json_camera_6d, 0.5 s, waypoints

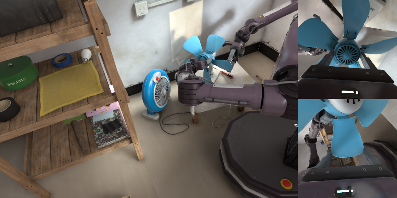R 461 -194 1153, -46 85 -26, 33 44 84, 98. L 320 -226 1203, 62 -42 67, -72 4 69, 85. Base. Camera 1285, -13 -69 -71
{"right": {"position": [0.461, -0.194, 1.153], "rotation": [-0.824, -0.295, 0.484, 0.334, 0.437, 0.835], "gripper": 0.098}, "left": {"position": [0.320, -0.226, 1.203], "rotation": [0.311, 0.909, 0.277, -0.722, 0.036, 0.691], "gripper": 0.085}, "base": [0.000, 0.000, 0.000]}

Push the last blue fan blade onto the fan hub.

{"right": {"position": [0.455, -0.200, 1.161], "rotation": [-0.817, -0.307, 0.489, 0.337, 0.433, 0.836], "gripper": 0.089}, "left": {"position": [0.335, -0.224, 1.199], "rotation": [0.307, 0.911, 0.275, -0.717, 0.032, 0.696], "gripper": 0.076}, "base": [0.000, 0.000, 0.000]}
